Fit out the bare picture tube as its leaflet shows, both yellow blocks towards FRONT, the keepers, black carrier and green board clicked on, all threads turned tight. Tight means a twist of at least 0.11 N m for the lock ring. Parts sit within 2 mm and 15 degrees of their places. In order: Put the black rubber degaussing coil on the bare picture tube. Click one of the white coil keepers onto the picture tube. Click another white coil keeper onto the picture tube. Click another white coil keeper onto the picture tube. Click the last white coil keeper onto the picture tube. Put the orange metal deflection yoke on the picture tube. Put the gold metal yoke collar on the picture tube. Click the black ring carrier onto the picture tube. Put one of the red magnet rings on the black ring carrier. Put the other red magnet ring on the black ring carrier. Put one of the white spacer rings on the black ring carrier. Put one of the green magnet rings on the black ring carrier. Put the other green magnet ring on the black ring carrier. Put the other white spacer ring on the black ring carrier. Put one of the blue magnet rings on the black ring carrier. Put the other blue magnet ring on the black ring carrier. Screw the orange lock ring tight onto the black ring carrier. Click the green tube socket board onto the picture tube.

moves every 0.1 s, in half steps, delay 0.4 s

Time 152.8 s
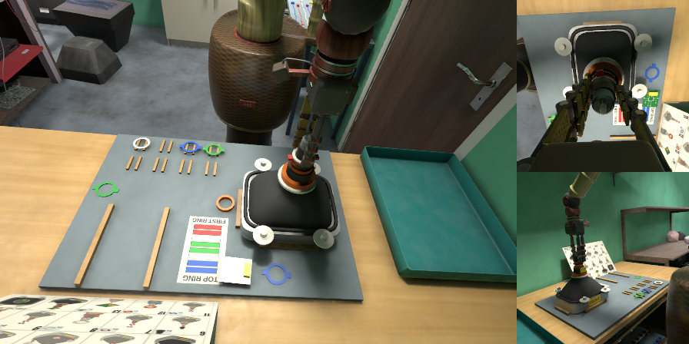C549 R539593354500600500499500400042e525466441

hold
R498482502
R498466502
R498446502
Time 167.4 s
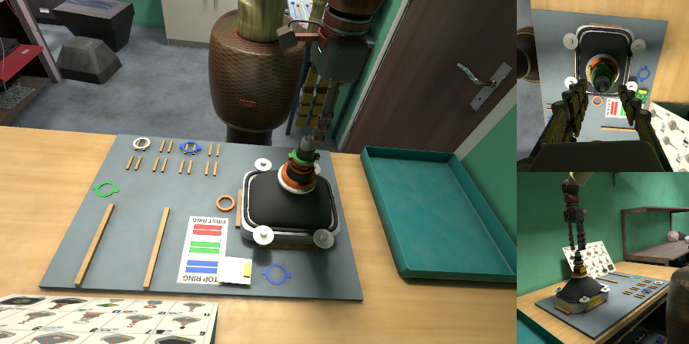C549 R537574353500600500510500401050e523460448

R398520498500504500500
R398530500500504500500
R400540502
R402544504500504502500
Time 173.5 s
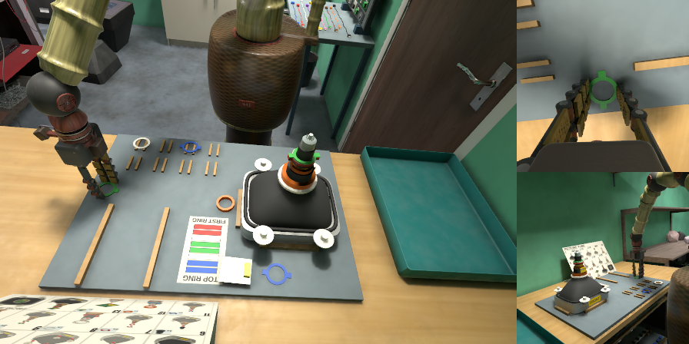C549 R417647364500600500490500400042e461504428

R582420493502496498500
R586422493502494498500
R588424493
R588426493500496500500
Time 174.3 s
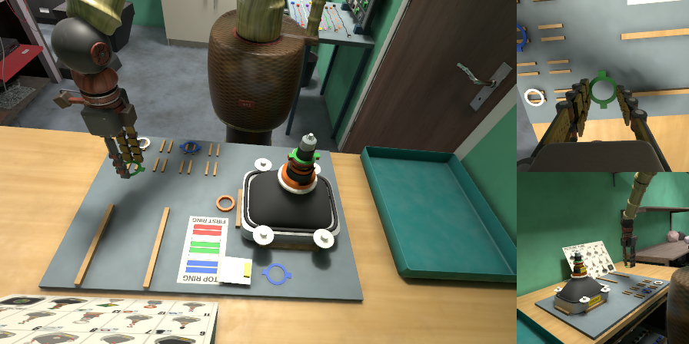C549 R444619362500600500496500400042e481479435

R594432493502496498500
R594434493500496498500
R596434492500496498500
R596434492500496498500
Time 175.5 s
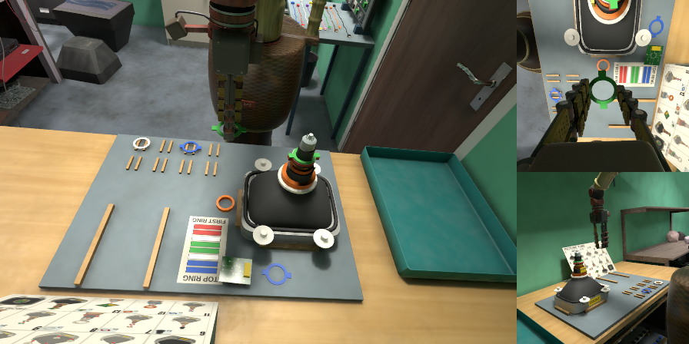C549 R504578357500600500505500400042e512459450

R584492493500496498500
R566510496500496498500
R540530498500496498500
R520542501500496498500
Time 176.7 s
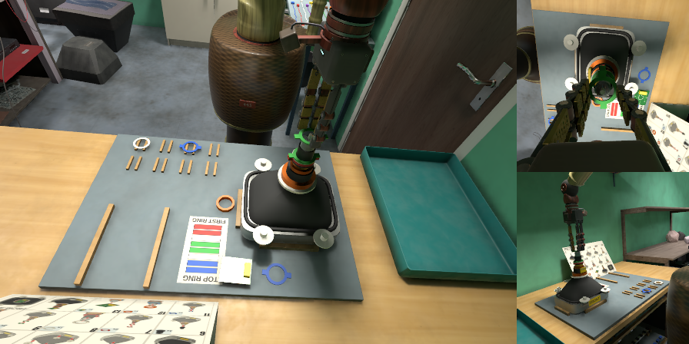C549 R540579353500600500511500401042e525462446

R494498502
Re499496488
R496496504
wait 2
R498508504
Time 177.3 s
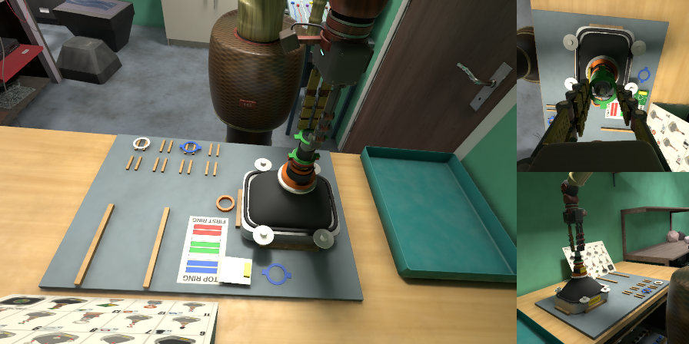C549 R539579353500600500511500401042e524461446

R498520504
R498522504
R498516502
R498514504
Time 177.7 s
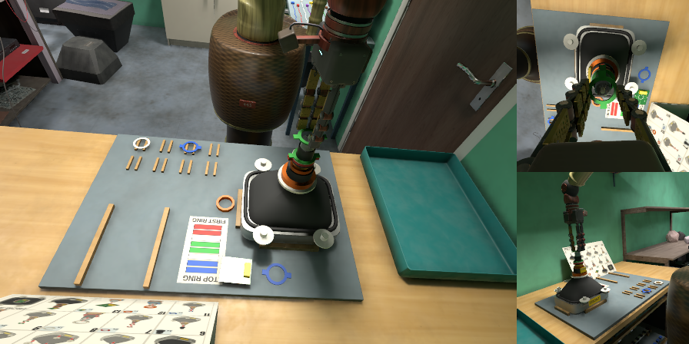C549 R539580354500600500511500401042e524461446

R498514504
hold
hold
R498498502
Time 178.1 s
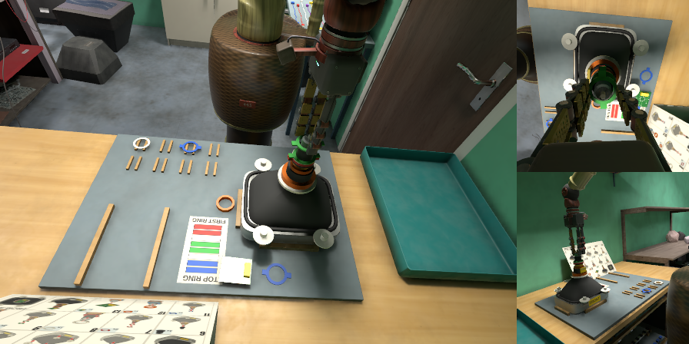C549 R539584354500600500511500401042e525462444

hold
hold
R498504502
R498512502
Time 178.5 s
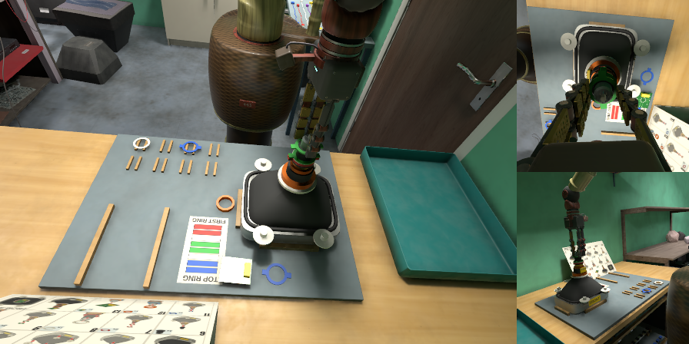C549 R539586354500600500511500401042e525463444

R498518504
R498516502
R498512502
R498506502500500500510
R498502504500500500508
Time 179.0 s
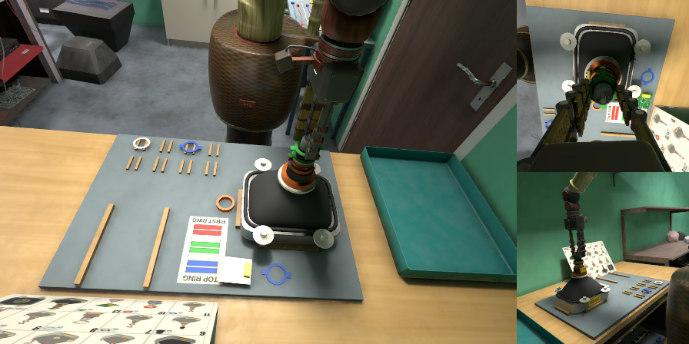C549 R539588354500600500511500401042e525464443

hold
hold
hold
hold
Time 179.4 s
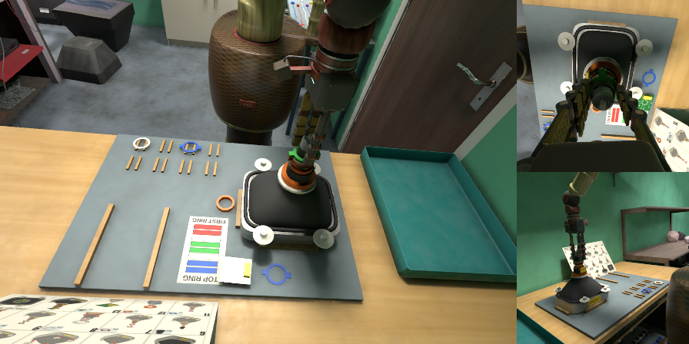C549 R539591354500600500511500401042e525465442

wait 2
R498482502
R498464502
R498442502
R494432502
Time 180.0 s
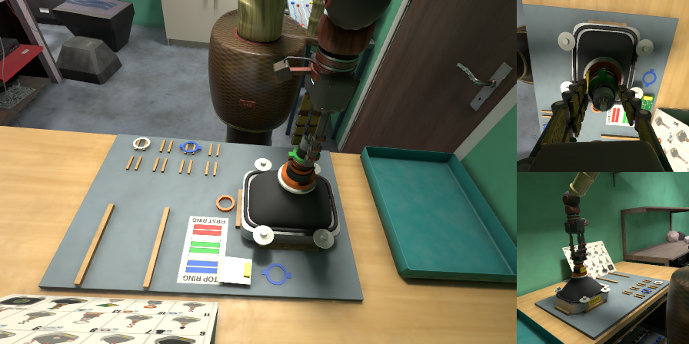C549 R539591354500600500511500401050e525465442

R484434503
R468446502500502500500
R442464503
R420482507500504500500
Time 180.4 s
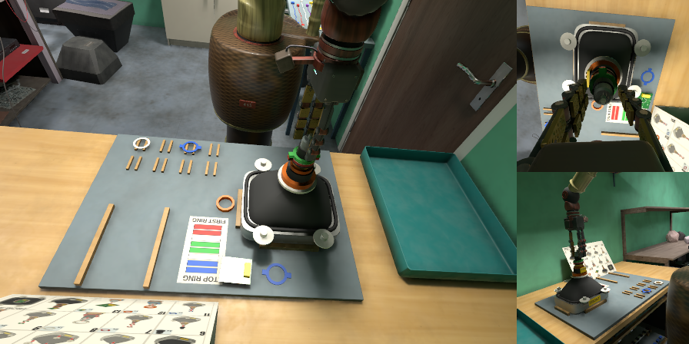C549 R539583354500600500511500401050e524461446

R403504514
R393516518500502500500
R391530524500502500500
R395534528
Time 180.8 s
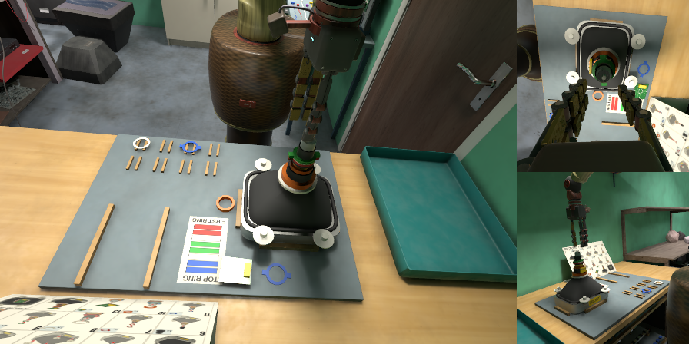C549 R530574354500600500510500400050e520458449

R400542534500502502500
R402544536500504502500
R404546538
R404548540
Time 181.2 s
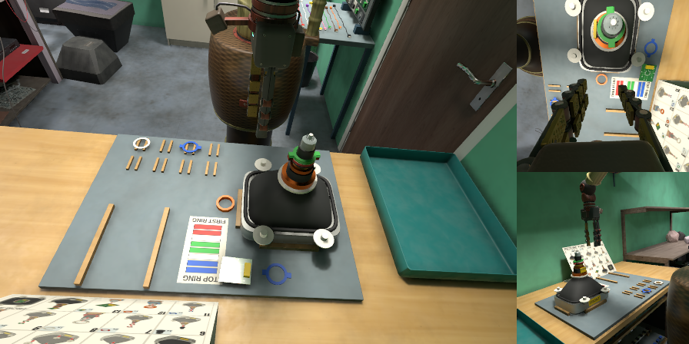C549 R508578358501600500508500400050e511458450

R406552544500502502500
R409552547
R413554549500502500500
R415554551498502500500
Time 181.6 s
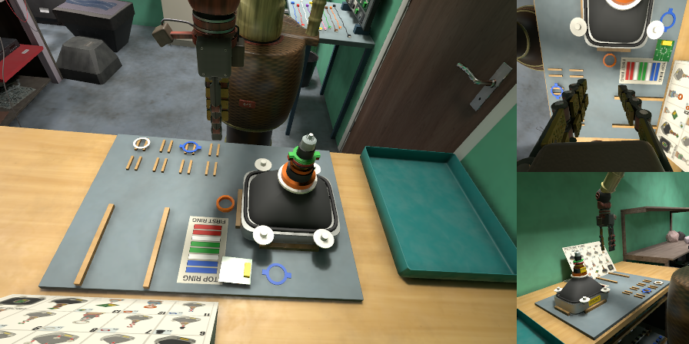C549 R488589365501600500506500400050e503460450

R419556553500504502500
R421556555
R423560559500502502500
R425560560
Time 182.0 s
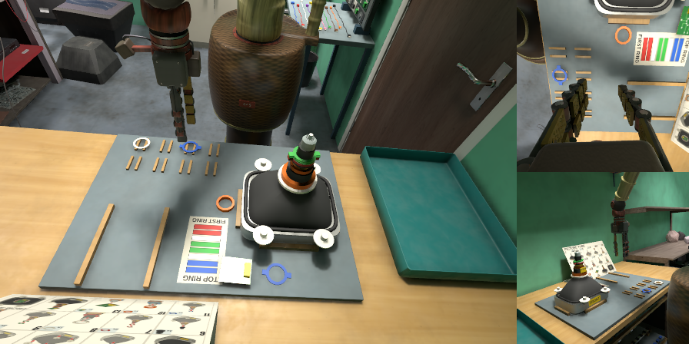C549 R468601374501600500505500400050e493464450

R428558564500502502500
R432560566500504502500
R436560566
R440560566500502502500
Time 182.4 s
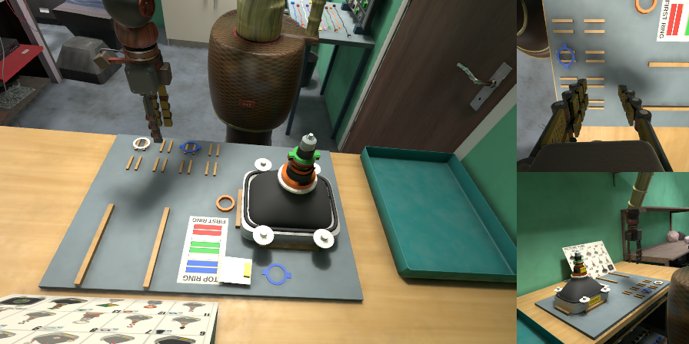C549 R451614386501600500503500400050e483468450

R449554559500502502500
R461546548500502502500
R476532533500502502500
R489522521500502502500
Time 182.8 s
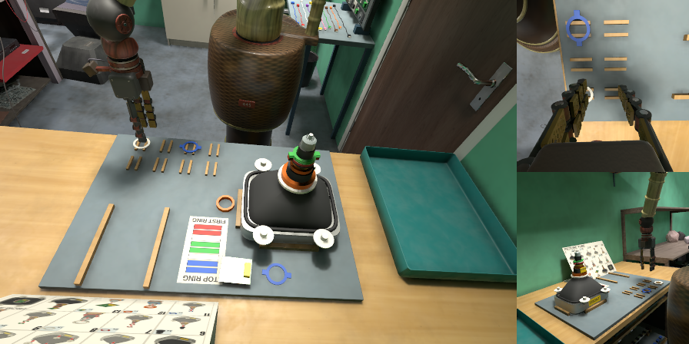C549 R436627399501600500501500400050e471475451

R497510510
hold
hold
hold
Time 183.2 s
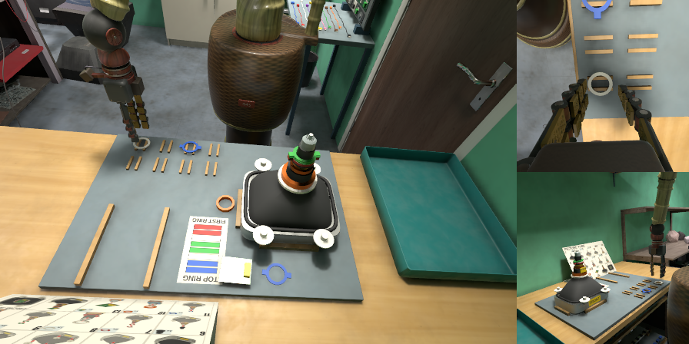C549 R428637408501600500499500400050e465479451

hold
hold
R504496502
R506496502
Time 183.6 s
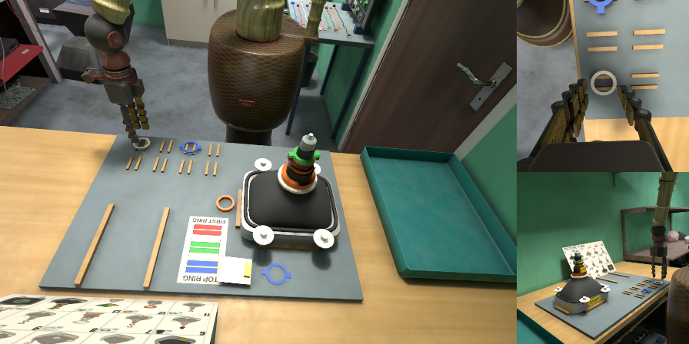C549 R428638409500600500499500400050e465479451

hold
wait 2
R502508500
R502522498
R502532500
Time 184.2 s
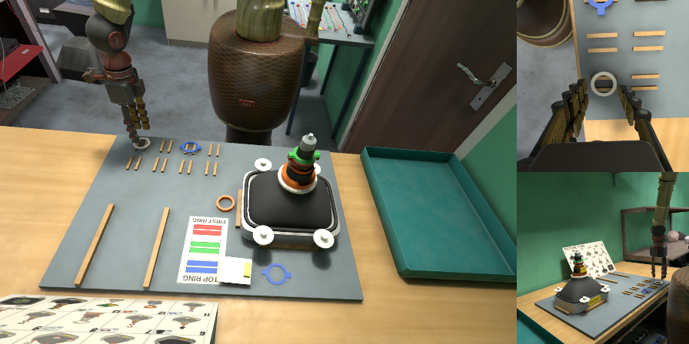C549 R428638409500600500499500400050e465479451

R502532500
R502524502
R502514502
hold
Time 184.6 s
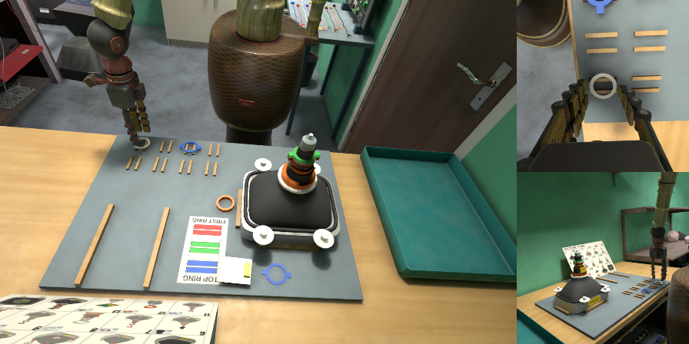C549 R428642409500600500499500400050e464483449

hold
hold
R502500502500500500484
Re493498488
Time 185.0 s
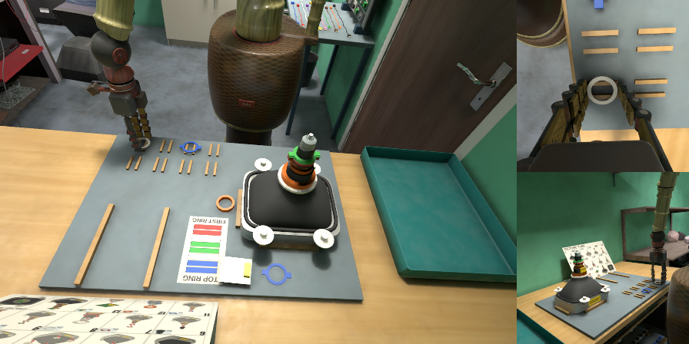C549 R428646409500600500499500400050e462485448

hold
R502498502
hold
hold
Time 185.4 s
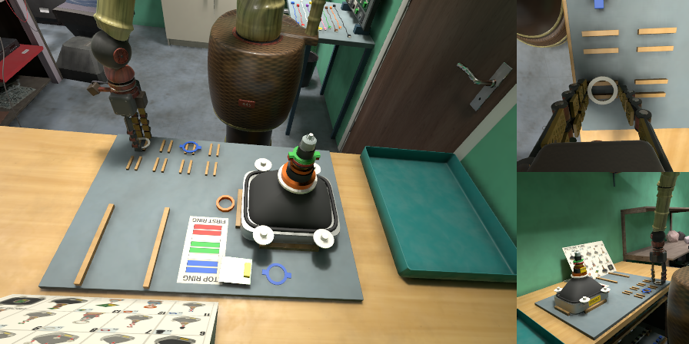C549 R428646409500600500499500400050e462485447

hold
hold
hold
hold
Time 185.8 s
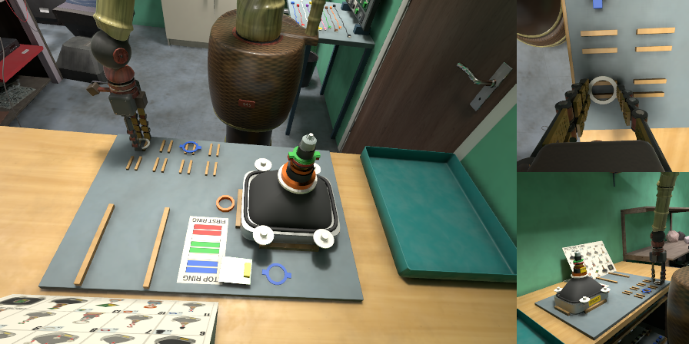C549 R428646408500600500499500400043e462485447

hold
hold
R504486504
R506470502
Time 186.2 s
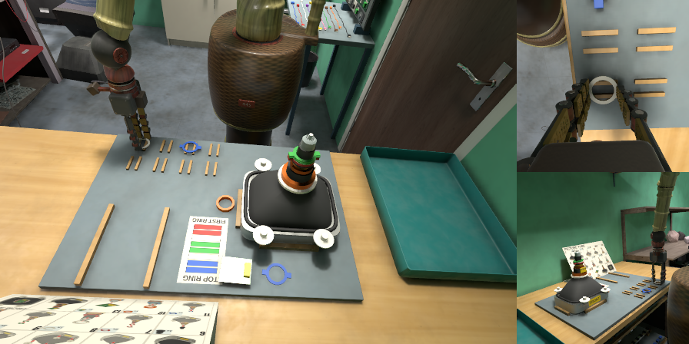C549 R428646408500600500499500400042e462485447

R516448495
R531436488
R549424477
R562422470
R572422466
R576426464
